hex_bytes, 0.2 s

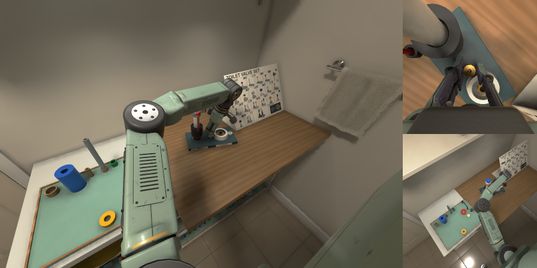R 44 486 600, -28 95 13, 40 -1 92, 26. Base. Camera 1343, 0 64 76, 100 0 0

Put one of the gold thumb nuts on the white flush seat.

7FE84F80F8167FE7CF736800800800
